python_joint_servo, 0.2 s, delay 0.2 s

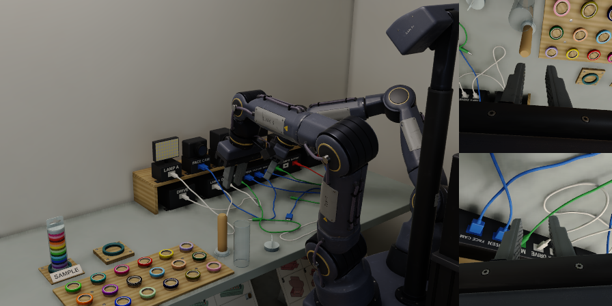R joints 9 44 38 79 -46 54 1, 611 -81 893, 33 24 -91, -60 80 -1, 32. L joints -1 -18 4 108 -20 74 4, 338 290 1047, 31 -1 -95, 1 100 0, 25. Torso joints 398. Base. Camera -702 1105 1593, 74 -58 -34, -61 -79 0
right.servo_j([0.160, 0.775, 0.665, 1.374, -0.811, 0.939, 0.018])
right.gripper.move(0.032)
left.servo_j([-0.021, -0.311, 0.061, 1.877, -0.347, 1.289, 0.070])
left.gripper.move(0.025)
torso.move(0.398)
base.move(0.000, 0.000, 0.000)

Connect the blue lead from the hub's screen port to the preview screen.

right.servo_j([0.202, 0.826, 0.809, 1.347, -0.766, 1.221, -0.502])
left.servo_j([-0.021, -0.312, 0.061, 1.880, -0.348, 1.287, 0.071])
